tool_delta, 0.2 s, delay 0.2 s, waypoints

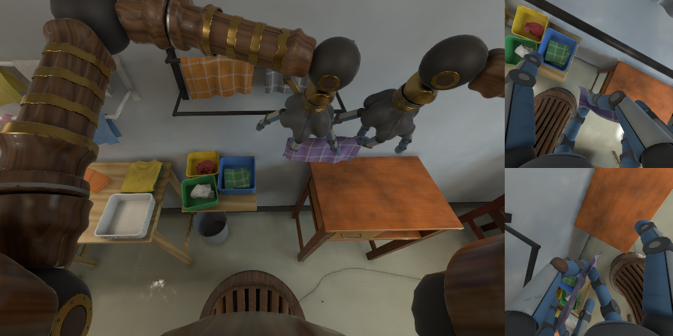R 330 439 422, -1 95 31, -32 29 -90, 0, tips 0 -14 178, 116 0 177, 2 5 179, -115 0 177. L 131 439 421, -2 95 32, 33 -29 90, 0, tips 0 10 177, 116 0 177, -1 -9 176, -127 0 173. Base. Head 0 55. Camera 859, 0 82 58, 100 0 0

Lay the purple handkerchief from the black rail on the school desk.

R549505566506498500501t500507496i500500500m498489493r500500500 L450496565494501500501t500495497i500500500m501506496r497500498 B500501500
